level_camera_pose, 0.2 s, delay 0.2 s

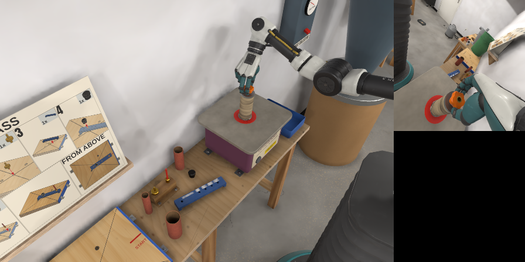R 185 761 973, -1 100 0, -54 -1 -84, 32, tips 14 23 124, 24 70 125, 6 70 125, -10 43 56, -22 42 51. Base. Camera 1099, -2 72 70, 100 2 0
R546690493499600500446499416032t500500500i500500500m500500500r500500500l500500500 B500500500

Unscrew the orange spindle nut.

R546690493499600500442499418039t500496500i500504500m500504500l501500500
